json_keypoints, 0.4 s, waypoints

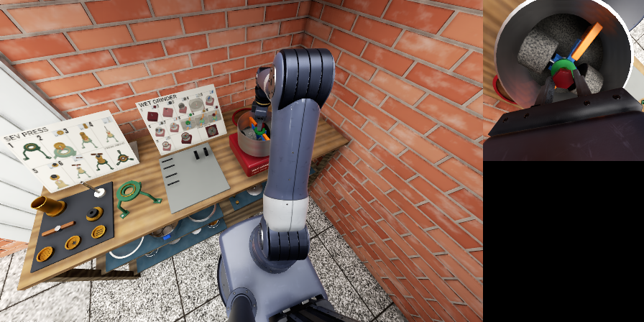R 542 -134 232, 0 1 -100, -86 50 0, 38. Base. Camera 10 131 757, 55 -18 -81, -31 -95 0
{"arm": {"points": [541.3, -134.6, 351.8, 566.8, -148.4, 231.7, 516.4, -119.1, 231.8]}, "base": [0.0, 0.0, 0.000]}

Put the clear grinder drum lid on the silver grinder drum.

{"arm": {"points": [541.6, -134.6, 358.1, 571.1, -151.2, 238.1, 512.6, -116.3, 238.2]}}
